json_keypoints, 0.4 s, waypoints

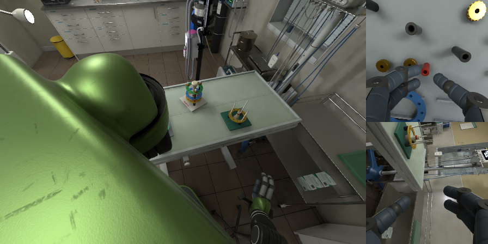R 407 -71 198, 90 40 -17, 16 7 99, 49, tips 0 -34 145, 12 33 146, -12 33 146. L 213 755 65, -3 -7 -100, 41 91 -7, 18, tips 0 18 146, 12 -17 146, -12 -17 147. Base. Head 52 57. Camera 74 57 812, 34 43 -84, 79 -62 0
{"right": {"points": [299.6, -119.7, 218.0, 402.0, -73.5, 163.5, 412.9, -68.9, 231.8], "thumb": [0.0, -33.6, 145.2], "index": [11.5, 32.8, 146.4], "middle": [-11.5, 32.8, 146.4]}, "left": {"points": [216.4, 763.3, 184.7, 220.8, 772.5, 63.7, 205.4, 738.0, 66.4], "thumb": [0.0, 18.2, 145.6], "index": [11.5, -16.7, 146.3], "middle": [-11.5, -16.9, 146.6]}, "base": [0.0, 0.0, 0.000], "head": [0.907, 0.987]}

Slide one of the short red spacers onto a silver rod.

{"right": {"points": [299.5, -119.6, 218.1, 401.9, -73.3, 163.5, 412.7, -68.7, 231.8], "thumb": [0.0, -33.8, 145.2], "index": [11.5, 33.1, 146.4], "middle": [-11.5, 33.1, 146.4]}, "left": {"points": [217.1, 760.7, 162.3, 221.5, 770.0, 41.3, 206.0, 735.3, 44.1], "thumb": [0.0, 18.3, 145.1], "index": [11.5, -17.0, 146.3]}, "base": [0.0, -0.1, 0.000]}
